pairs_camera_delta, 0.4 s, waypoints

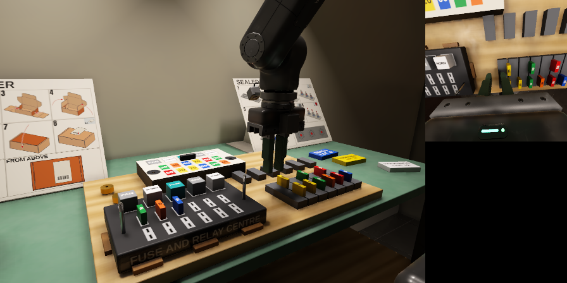R 127 50 526, -1 97 24, 87 -11 47, 20. Camera 270, 0 -97 -25

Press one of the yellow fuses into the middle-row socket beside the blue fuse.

position x=+29 y=+26 z=+26 rotation rx=+0.2 ry=+0.1 rz=-0.3
